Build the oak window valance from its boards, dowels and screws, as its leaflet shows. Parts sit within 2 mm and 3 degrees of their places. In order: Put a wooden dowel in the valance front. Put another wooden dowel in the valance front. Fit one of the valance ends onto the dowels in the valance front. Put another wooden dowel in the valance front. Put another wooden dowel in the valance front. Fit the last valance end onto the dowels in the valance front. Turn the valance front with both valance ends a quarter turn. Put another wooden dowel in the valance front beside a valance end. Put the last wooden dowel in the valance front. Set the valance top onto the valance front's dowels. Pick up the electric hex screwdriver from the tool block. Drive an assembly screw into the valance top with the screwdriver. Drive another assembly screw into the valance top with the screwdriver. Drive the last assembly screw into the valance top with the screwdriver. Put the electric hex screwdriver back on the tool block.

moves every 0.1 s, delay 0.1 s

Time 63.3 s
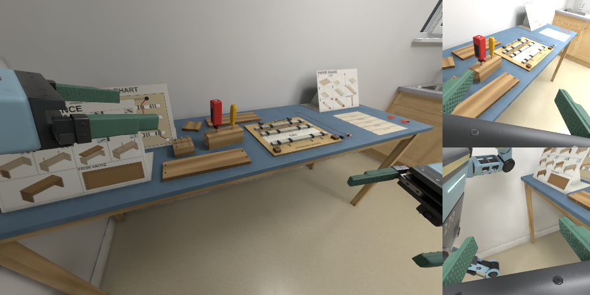C535 R560554284403523499497493600110e625601236 L466521308560529575576509436110e380561269

hold
R500497500 L500497500
R500491500e500491500 L500490499e502492500
R500483499501500500500e500483499 L500482498501500500500e502485498
R500477499e501478499 L500476498e502479498
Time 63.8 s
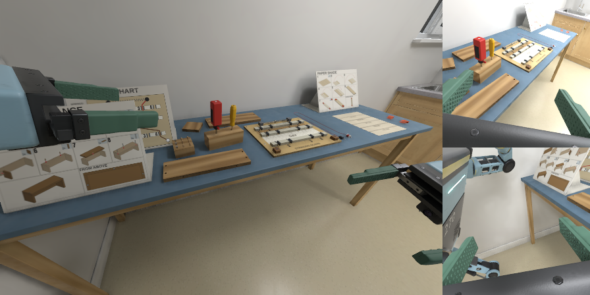C535 R560553284403523499497493600110e625602237 L466520309560529575576509436110e380562270

R500473499e502475502 L500473499e503475499
R500475500e501476501 L501475499e502477497
R500478500e500478499 L500478500500500500500e501479495
R500479500501500500500e499478498 L500478500e501480495
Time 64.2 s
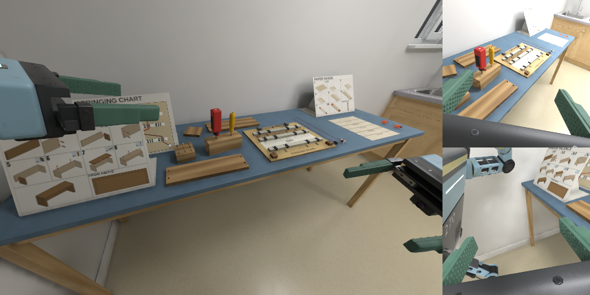C535 R560552288403523499497492600110e626601241 L466519312560528575576510436110e381562272

R500479500e499478497 L500479499e501480493
R500480500e498478496 L500480500e500480491
R500481500e498478495 L500482501e500481490
R500486501499500500500e498480492 L499487502e500485488
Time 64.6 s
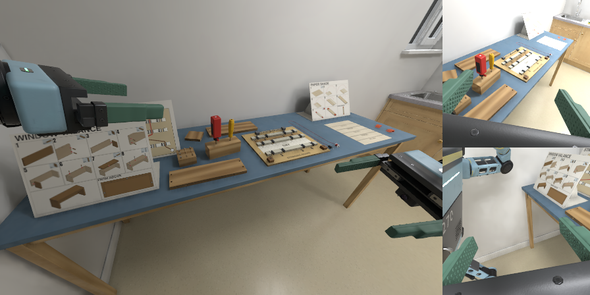C535 R559554293403523499497491600110e625602246 L465520317560528575576510436110e381564275

R500494501498500500500e498486492 L499495503499500500500e500493488
R500501501e499494495 L500502503
hold
hold
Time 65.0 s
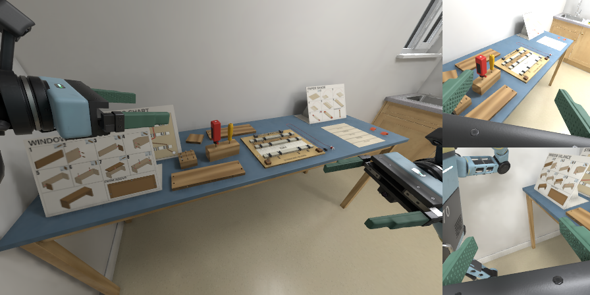C535 R559559298403523499497494600110e623603247 L465526323560529575576509436110e381567275

hold
L500498499500500500500
B503501502
B512503508
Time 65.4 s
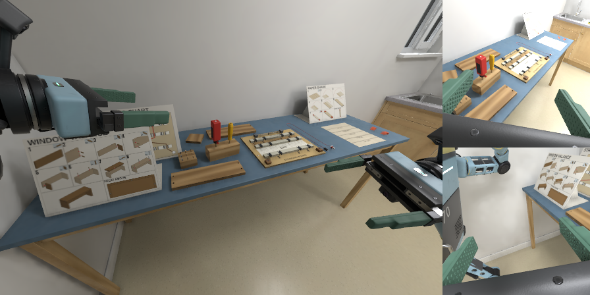C535 R559558298403523499497493600110e624603247 L465525323560529575576509436110e381567275

B526506517
B539509525
B550512531
B556514535
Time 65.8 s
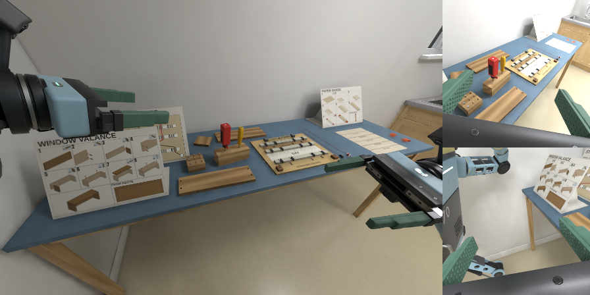C535 R559558298403523499497493600110e624603243 L465525322560529575576509436110e382566274

B557515537
B554514535
B547512531
B537510525
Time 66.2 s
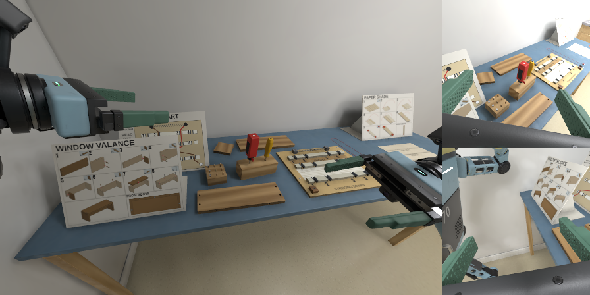C535 R559558297403523499497493600110e625603242 L465525322560529575576509436110e382566273

B524506516
B510503507
hold
hold
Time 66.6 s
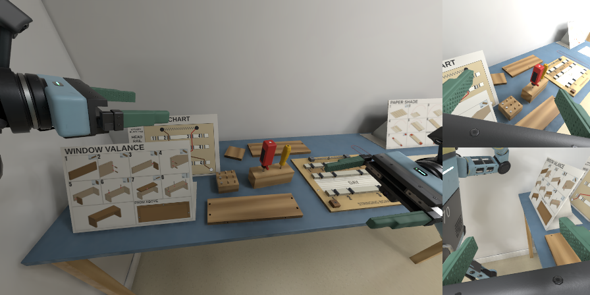C535 R559558297403523499497493600110e624602246 L465525322560529574576509435110e381566274

hold
hold
hold
L500500500
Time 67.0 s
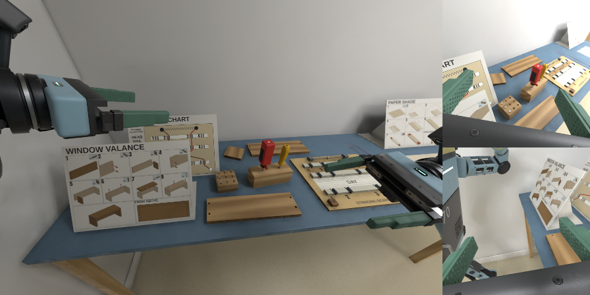C535 R559558297403523499497493600110e624603247 L465525322560529575576509436110e381566275

hold
hold
hold
R494506507498503497460
